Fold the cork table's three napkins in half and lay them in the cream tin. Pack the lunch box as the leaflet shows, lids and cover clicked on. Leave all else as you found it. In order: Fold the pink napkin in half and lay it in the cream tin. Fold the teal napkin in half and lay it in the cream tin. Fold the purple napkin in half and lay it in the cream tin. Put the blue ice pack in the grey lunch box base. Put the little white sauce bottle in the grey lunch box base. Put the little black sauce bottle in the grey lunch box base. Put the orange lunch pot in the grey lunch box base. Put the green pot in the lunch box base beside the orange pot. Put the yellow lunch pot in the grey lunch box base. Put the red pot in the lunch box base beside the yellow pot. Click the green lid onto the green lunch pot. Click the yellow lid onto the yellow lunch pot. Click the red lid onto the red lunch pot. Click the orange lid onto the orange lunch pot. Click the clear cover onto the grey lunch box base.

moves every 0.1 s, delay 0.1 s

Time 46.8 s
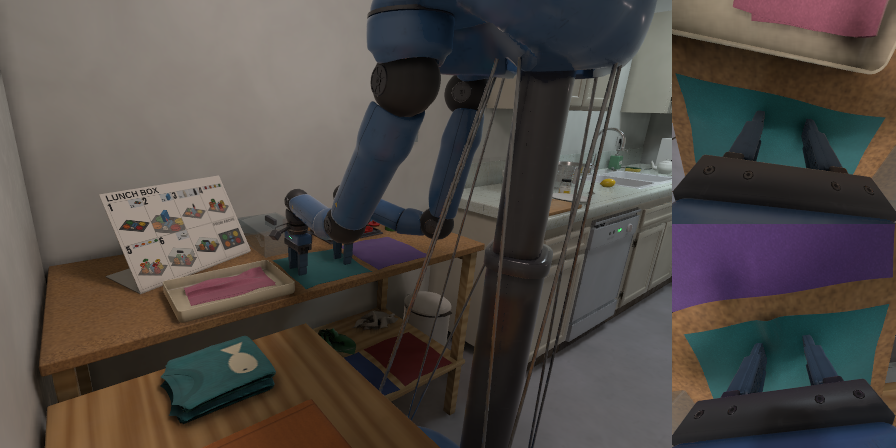C517 R510631563500600500556500417050e577582521 L473631539500600500444500583051e508568468

hold
hold
hold
hold
hold
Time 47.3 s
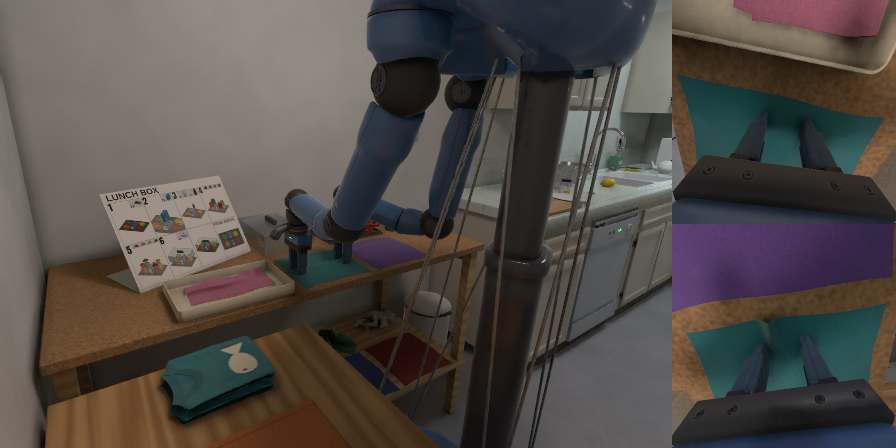C517 R510631563500600500556500417043e577582521 L473631539500600500444500583044e508568468

R499502501500500500492 L499502500500500499492
hold
hold
hold
R500502501500500501492 L500502500500500500492
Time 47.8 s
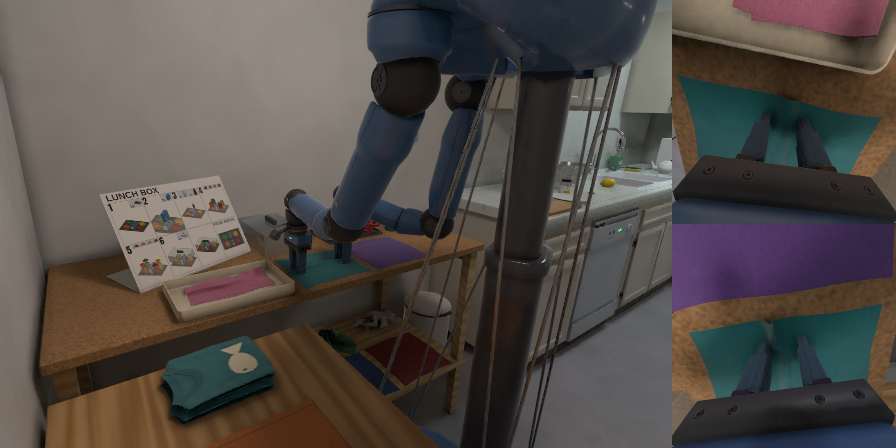C517 R510631563500600500556500417036e577582521 L473631539500600500444500583036e508568468

hold
hold
hold
R500502500500500500492 L500502500500500500492
